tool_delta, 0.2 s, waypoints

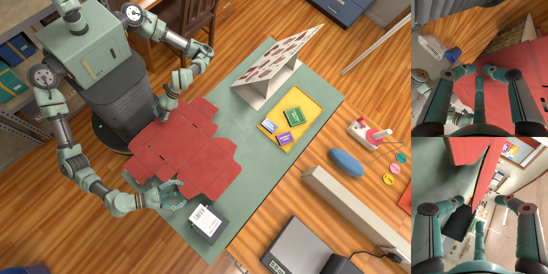R -5 988 56, 96 17 20, 18 -98 -5, 65, tips 0 -41 146, 35 20 147, -35 20 146. L -117 1054 426, -40 85 -35, 64 53 56, 15, tips 0 15 146, 14 -8 147, -14 -8 147. Base. Camera 1919, 9 95 29, 100 -10 0

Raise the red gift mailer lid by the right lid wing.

R518505536500500500501t500499500i500500500m501500500 L500500500500500500502t500502501i500500500m500500500 B500500500
